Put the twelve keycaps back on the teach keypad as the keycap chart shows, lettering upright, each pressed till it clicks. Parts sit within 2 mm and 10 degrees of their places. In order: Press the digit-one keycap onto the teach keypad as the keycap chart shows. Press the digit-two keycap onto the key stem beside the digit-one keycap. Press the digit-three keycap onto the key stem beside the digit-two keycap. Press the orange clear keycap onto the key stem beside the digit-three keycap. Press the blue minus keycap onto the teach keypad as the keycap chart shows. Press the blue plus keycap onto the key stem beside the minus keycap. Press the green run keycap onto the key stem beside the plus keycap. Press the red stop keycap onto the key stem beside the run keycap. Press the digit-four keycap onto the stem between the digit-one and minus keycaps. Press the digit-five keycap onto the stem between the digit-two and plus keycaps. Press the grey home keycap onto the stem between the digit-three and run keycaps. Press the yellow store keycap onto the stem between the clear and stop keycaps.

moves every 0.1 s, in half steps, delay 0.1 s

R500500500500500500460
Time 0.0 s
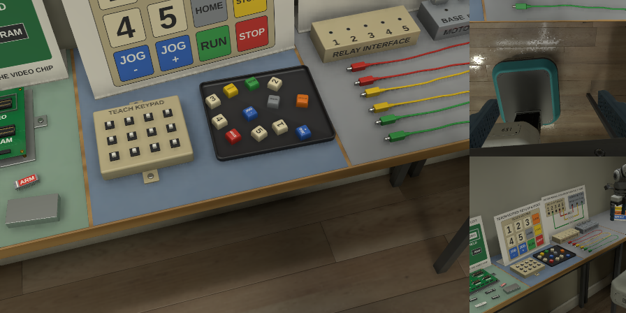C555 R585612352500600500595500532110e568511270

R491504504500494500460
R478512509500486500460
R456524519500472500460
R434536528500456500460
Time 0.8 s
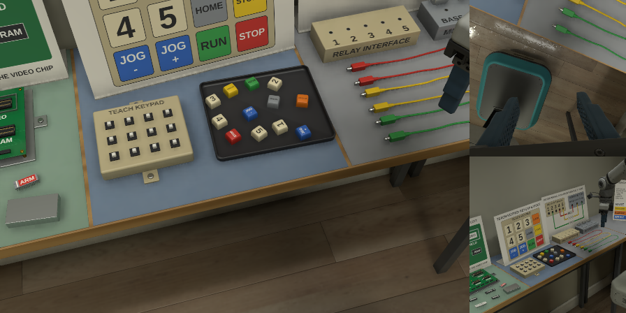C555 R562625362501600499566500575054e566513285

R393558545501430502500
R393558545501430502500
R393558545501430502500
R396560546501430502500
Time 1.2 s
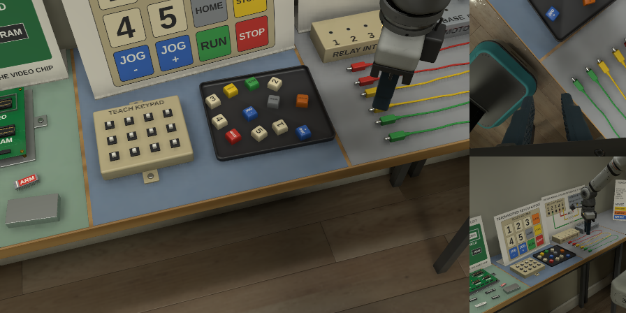C555 R543635370501600499529500596029e560516297

R398564545501430502500
R399568544501430502500
R412568539501434502500
R430566529503444501500
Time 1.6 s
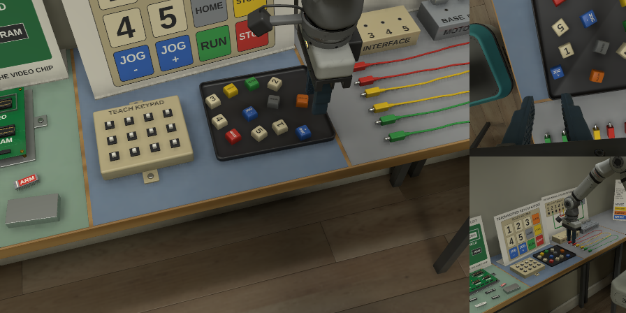C555 R523648378501600499481501598029e549524313

R452552520503460501500
R471536514501474502500
R486518508501486502500
R495508504501494502500
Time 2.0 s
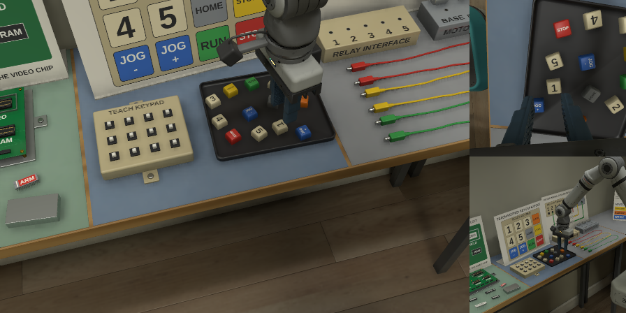C555 R514658382500600500456501590029e541532322

hold
R500500500500500500500
hold
R500502500
R502510504
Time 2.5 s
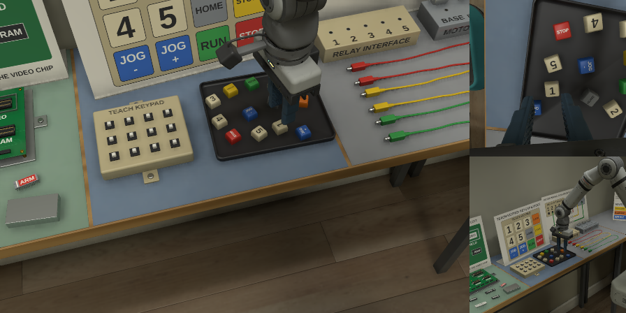C555 R513659382500600500455500589029e540532323

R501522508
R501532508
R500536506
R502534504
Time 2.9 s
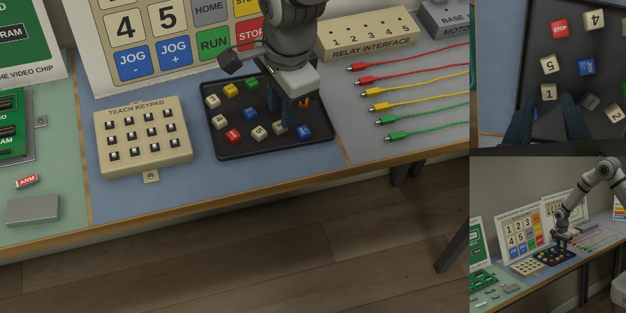C555 R514663384500600500455500589029e540535326

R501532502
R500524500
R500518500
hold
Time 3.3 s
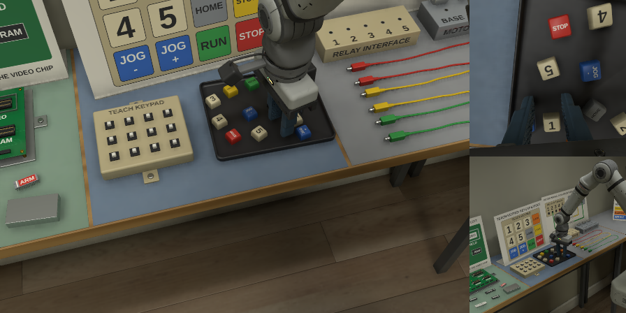C555 R514669384500600500455500589029e538538329

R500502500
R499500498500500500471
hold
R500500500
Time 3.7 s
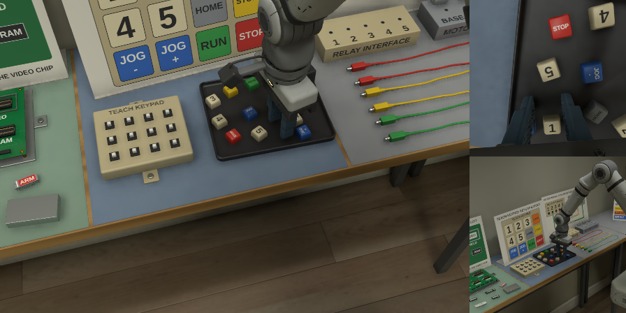C555 R514670384500600500455500589028e538539330

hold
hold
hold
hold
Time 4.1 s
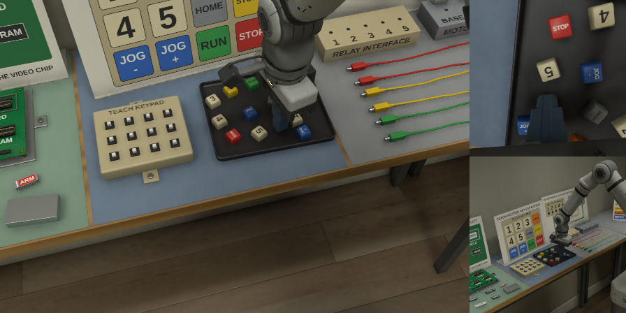C555 R514670384500600500455500589000e538539330

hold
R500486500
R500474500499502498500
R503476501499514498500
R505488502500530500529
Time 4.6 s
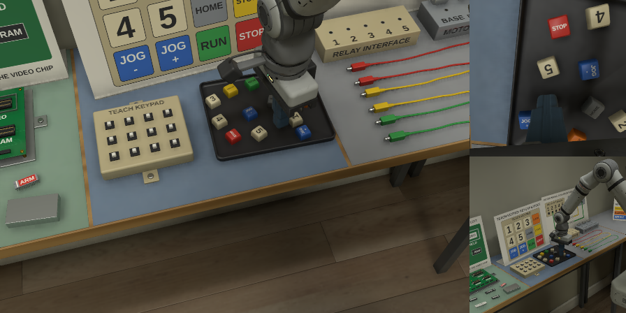C555 R514666384501600500458501591000e538537328

R509496505500556500500
R511494506500580500500
R514494507500598500500
R515492509500608500500
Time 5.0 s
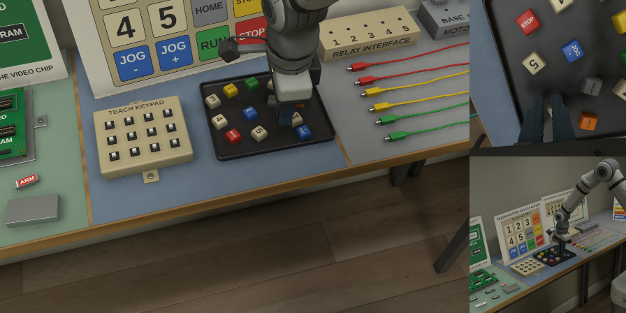C555 R516666385500600499507501600017e540537328

R517492510502612499500
R515492511502610499500
R514494507500598500500
R511496506500582500500
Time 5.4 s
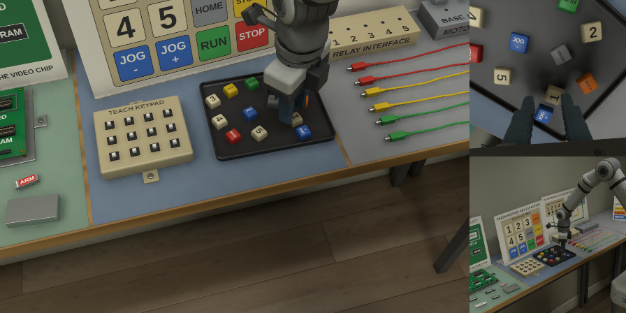C555 R519664387501600500567500574029e541536328

R509498505500558500500
R506498504500536500500
R503498501500516500500
hold
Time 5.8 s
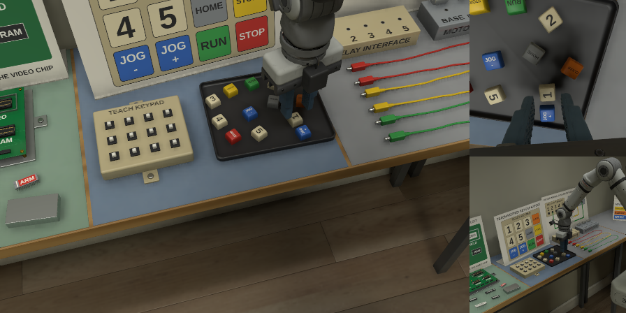C555 R520664388500600499589500545029e542536329

hold
R500500500500500500500
hold
R500506500
R500516500
R498524501
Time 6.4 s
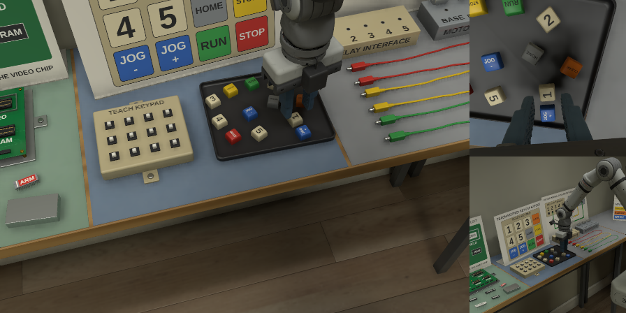C555 R520664388501600500590500544029e542536329

R498526501
R500520500
R500514500
R500508500
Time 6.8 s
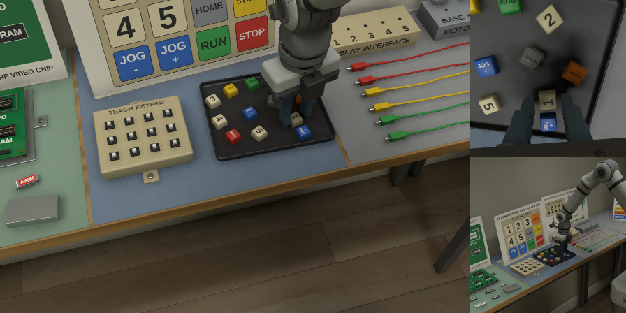C555 R520669388501600499590500544029e541539331

R500504500
hold
R502500499500498500471
hold
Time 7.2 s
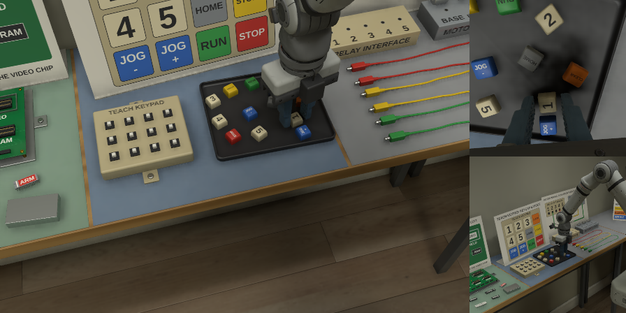C555 R520670388501600500589500545029e541539332

R500500500500500500500
hold
hold
hold
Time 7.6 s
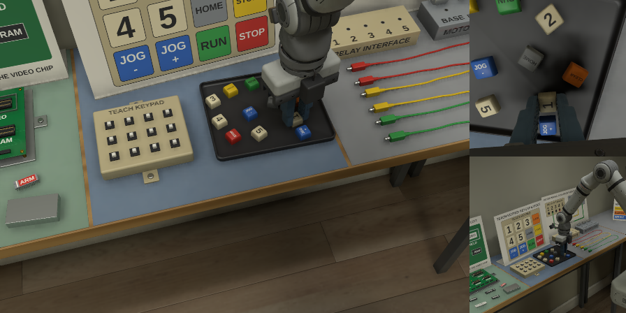C555 R520670388501600500589500545019e541539332

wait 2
R500482500
R497466499500502500500
R488458498500510500500
R472464496500524500500
R444466495500544500500
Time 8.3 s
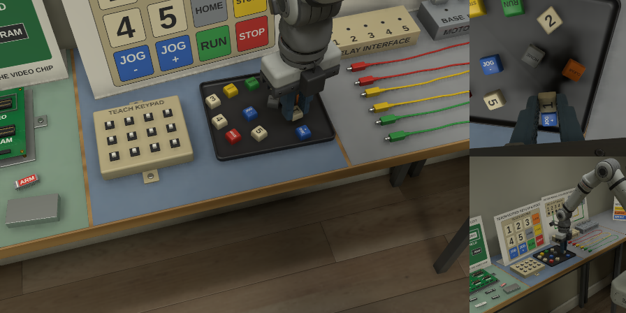C555 R519665388501600500591500543019e542537329

R419466493500560500500
R393472493500572500500
R380484492500580500500
R371492491500584500500
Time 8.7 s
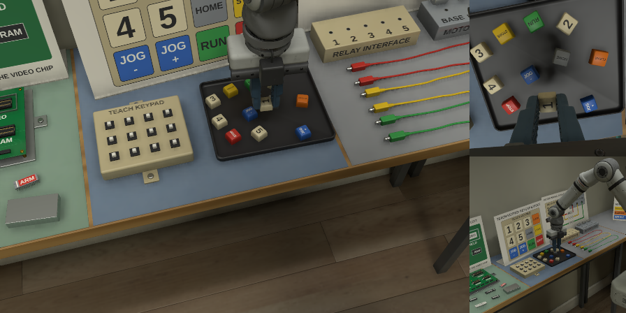C555 R501658387501600500600499499019e532537325

R370496490501586502500
R370498490501586502500
R372500489501586502500
R370502490501584502500
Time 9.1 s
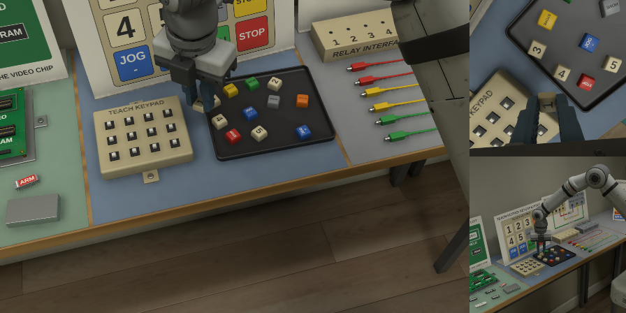C555 R478657385501600499586499449019e523543325

R372502491501584502500
R388504491501574502500
R408506493500562500500
R438506496500542500500
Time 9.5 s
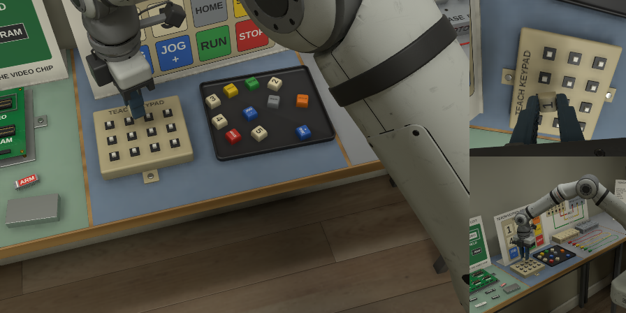C555 R451658383501600499541499409019e507555325

R462508498501526502500
R484504498501512502500
hold
R500500500
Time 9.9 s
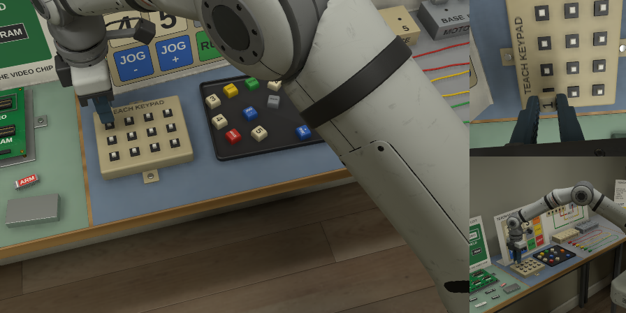C555 R444659383500600499525499403019e504559325

hold
hold
R500510500
R499520498500502500500
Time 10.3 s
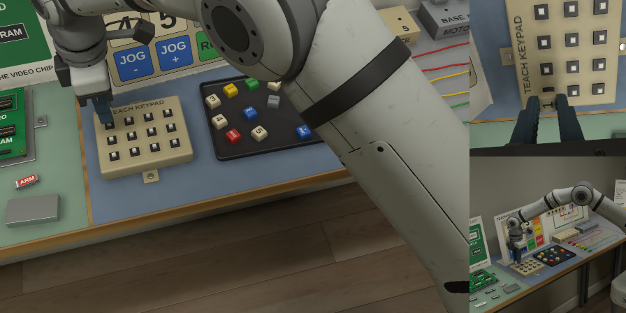C555 R444659383500600499525499403019e504559325

R499526498
R502520499
R502516499
R501512502
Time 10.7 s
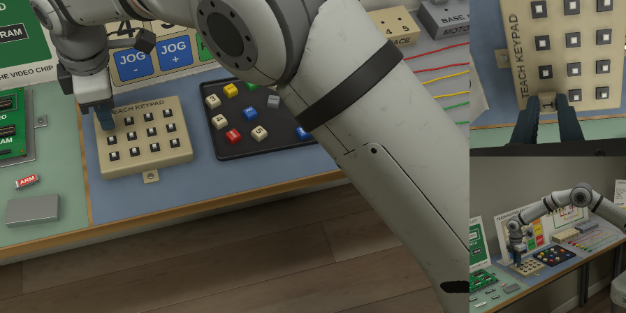C555 R444664382500600499524499403019e503561326

R501510502
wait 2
R501506502
R501502502502500499514
R500502500502500499504
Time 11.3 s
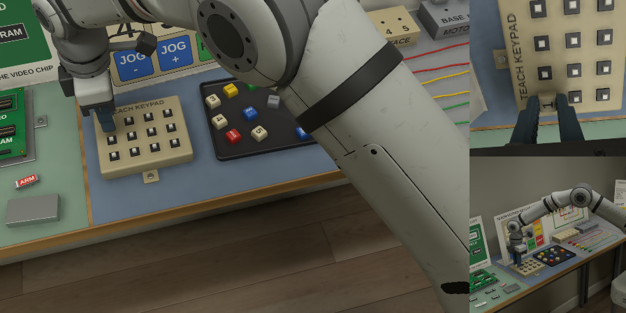C555 R444664382500600499524499403019e503561326

hold
R500498500
hold
hold
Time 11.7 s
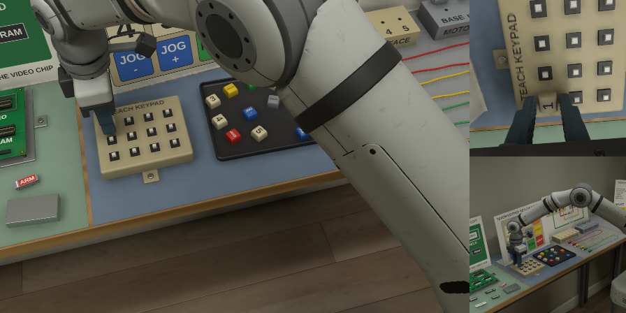C555 R444664382500600500524500403023e503561326

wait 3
R500486500
R503474501
R515472505500494500500
R532482510500488500506
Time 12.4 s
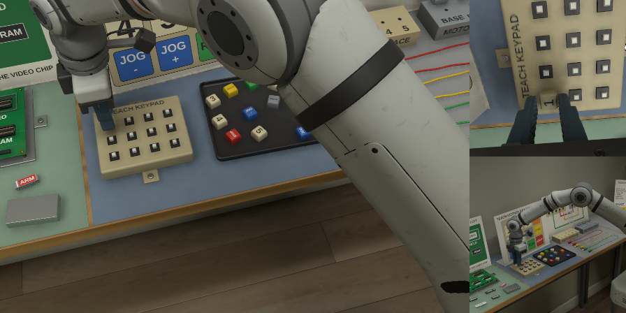C555 R444662383500600500524500403023e504560325

R559490521500482500500
R580490531500474500500
R601492538500468500500
R611496542500466500500
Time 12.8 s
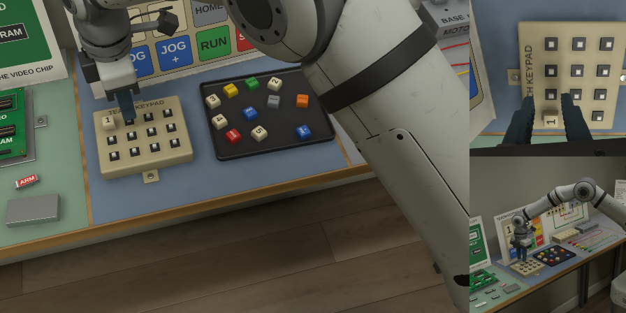C555 R457659387500600500539500408029e513552327

R615498543500464500500
R616498544499462498500
R615498543499462498500
R615502543499464498500
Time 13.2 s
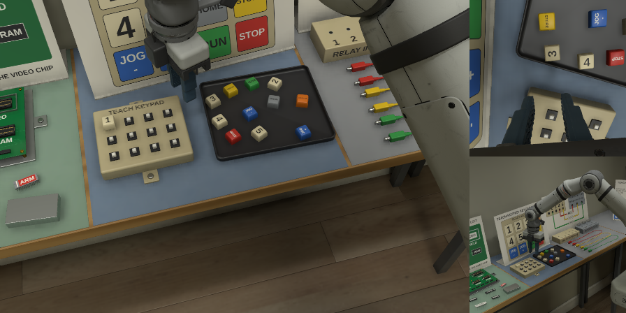C555 R480658396500600500561500421029e525547332

R615504543500464500500
R612506544500464500500
R598516537500468500500
R578522530499474498500
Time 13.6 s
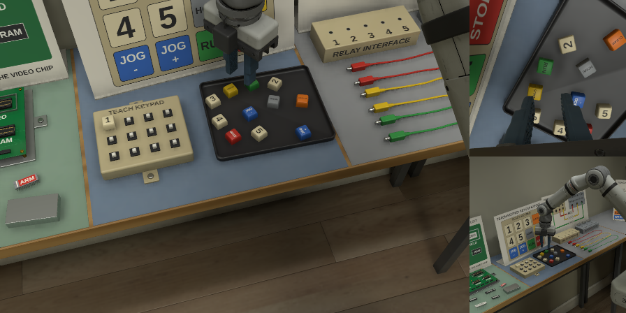C555 R500659404500600500577500436029e533546335

R551524518501482497500
R529518512502488499500
R512508504
R505502502
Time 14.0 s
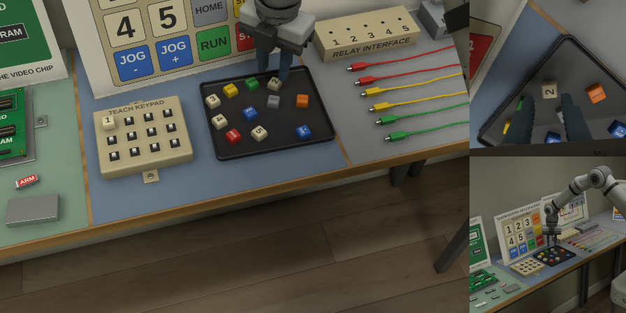C555 R512663408500600500585500448029e538547339

R500500500
hold
hold
R500510500500498500500
R500520500
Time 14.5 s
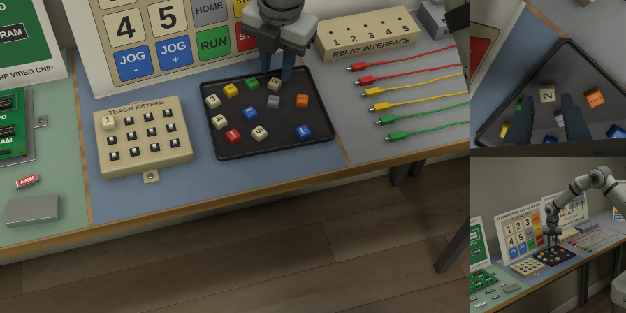C555 R513664408500600500585500448029e539548339

R500526500
R500524500500498500500
R499520498
R500512500
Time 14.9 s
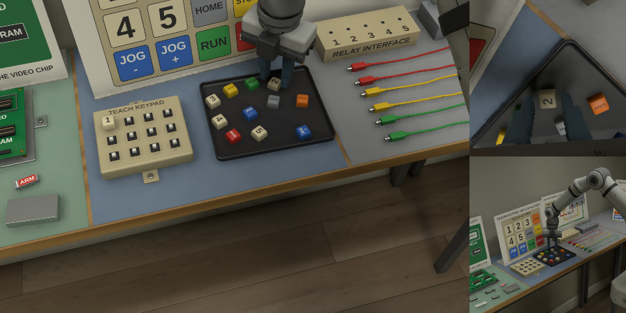C555 R513669408500600500586500450029e538550341

R500506500
hold
hold
R500498500500500500471
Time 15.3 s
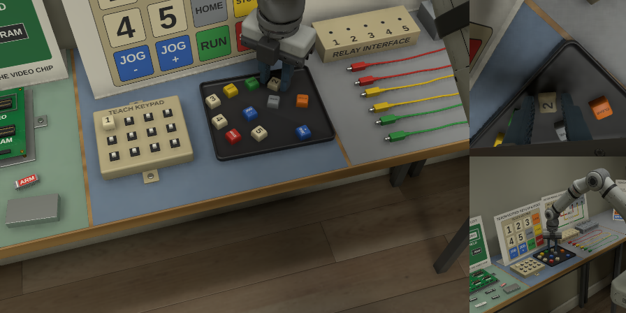C555 R512670408500600500586500450029e538551341

hold
hold
hold
hold
hold
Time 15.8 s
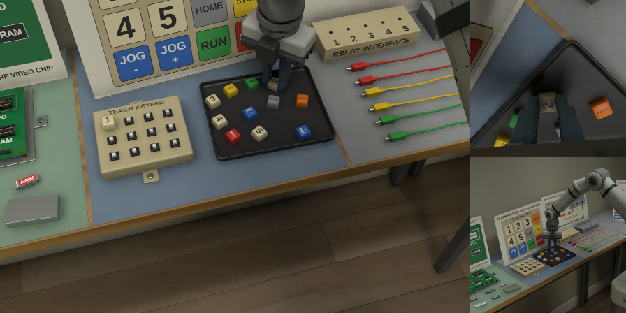C555 R512670408500600500586500450019e538551341

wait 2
R499484498
R497466499500502500500
R489458494500506500500
R476462489500512500500
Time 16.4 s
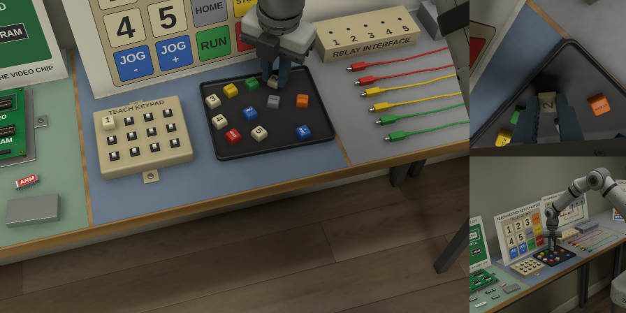C555 R512667408500600500586500449019e538549340

R448466479500522500500
R420464469500532500500
R395472457500540500500
R383484454498542501500
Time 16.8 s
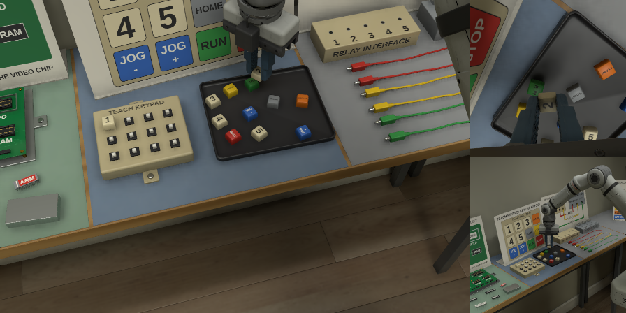C555 R500659403500600500576500435019e532545334

R378492452498544501500
R375498450500546500500
R374500449500546500500
R378500452501544502500
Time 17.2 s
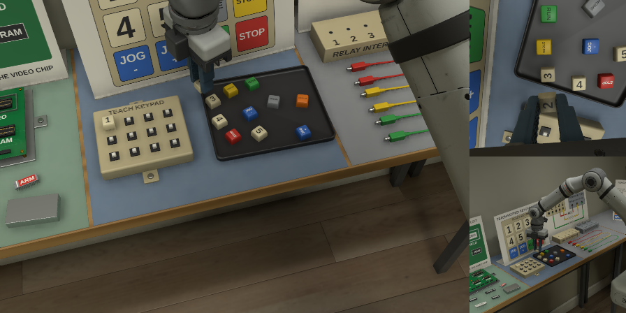C555 R478657395501600500555499417018e522547330

R393502458501538502500
R412506465501532502500
R440508475498522501500
R463508485498514501500
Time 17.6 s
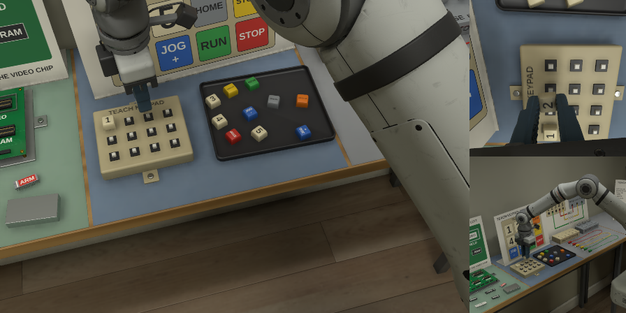C555 R457658386501600500531500405018e511553326

R484504494
hold
hold
hold
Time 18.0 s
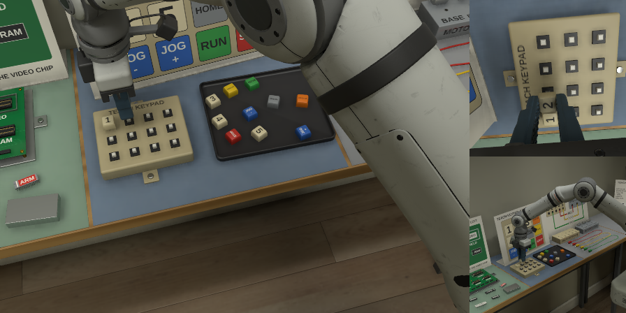C555 R452659384500600499525499403018e508555326

hold
R500510500
R500520500502502499500
R500526500
R500522500
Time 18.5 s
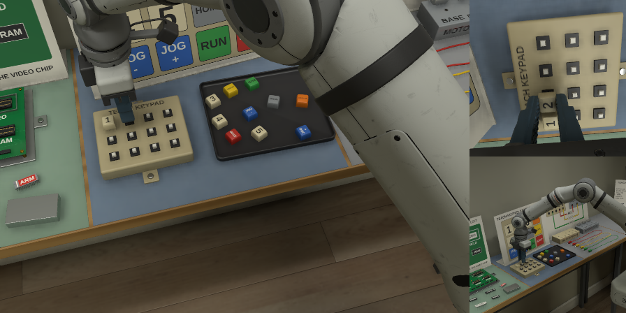C555 R452662384501600500524500403018e508556326

R500518500
R500514500
hold
hold
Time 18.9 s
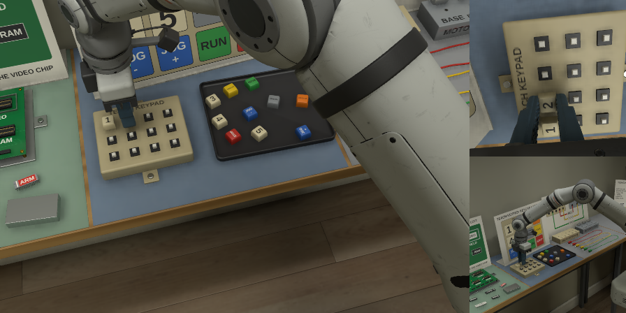C555 R452664384501600500524500403018e507557327

R500506500
R500502500501500502515
R500502500500500500504
hold
hold
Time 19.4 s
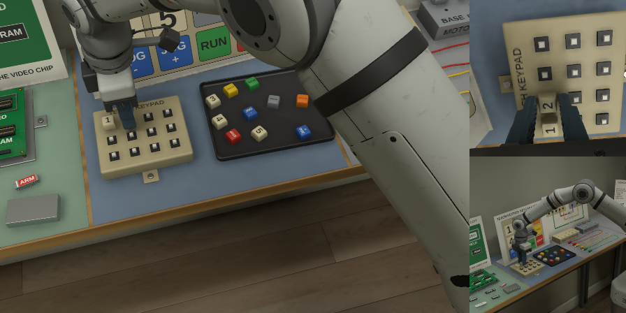C555 R452664384501600500524500403023e507557327

hold
hold
hold
R500484500
R503472501501498502500
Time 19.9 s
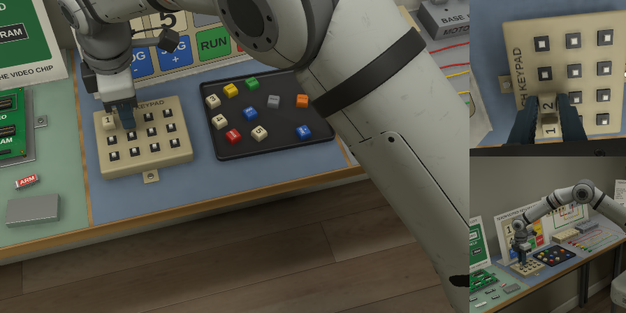C555 R452664384501600500524500403022e507557327

R516472506501496502500
R534484514500492500503
R561490526500484500500
R585492536500478500500
